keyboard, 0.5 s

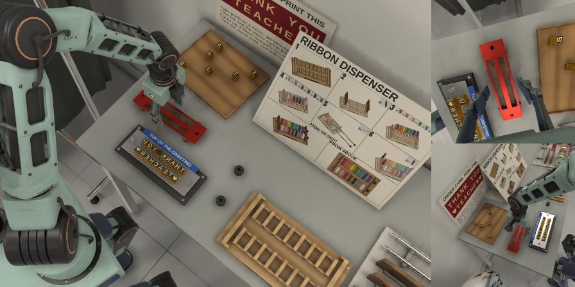R -98 1084 558, 0 100 0, 60 -1 80, 74. Camera 1129, 3 92 39, 100 -3 0

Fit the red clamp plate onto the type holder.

> f9
